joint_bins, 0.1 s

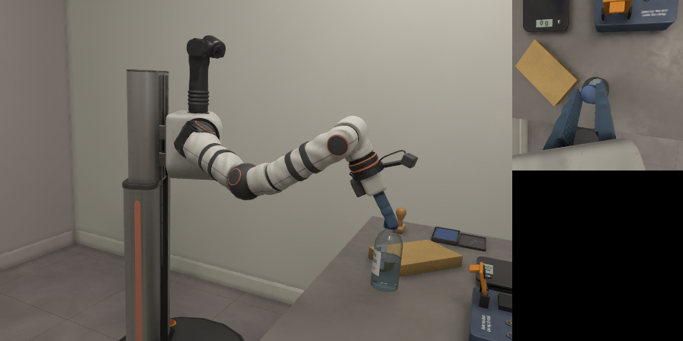R joints 59 52 57 -140 96 -19, 541 -470 910, 49 -7 -87, -14 -99 0, 28. Torso joints 600. Camera 262 -1384 1197, -2 98 -20, 100 3 4

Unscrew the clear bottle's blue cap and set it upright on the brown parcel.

125 127 135 123 129 142 53 128
